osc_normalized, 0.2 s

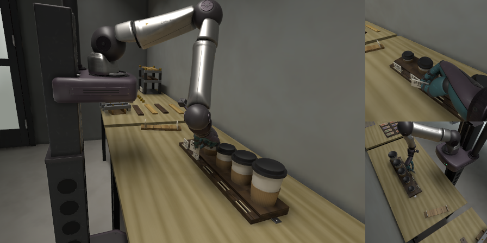R 372 -150 101, -6 49 -87, 96 27 8, 0, tips 15 40 124, 24 52 126, 6 53 125, -10 43 56, -22 42 51. Base. Camera -17 -851 448, 39 87 -30, 92 -39 7

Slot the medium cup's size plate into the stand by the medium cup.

[0.035, -0.204, -0.084, 0.019, 0.005, -0.272, 1.00, 0.000, 0.000, 0.000, 0.000, 0.000, 0.000, 0.000, 0.000, 0.000, 0.000, 0.000, 0.000, 0.000, 0.000, 0.000, 0.000, 0.000, 0.000]
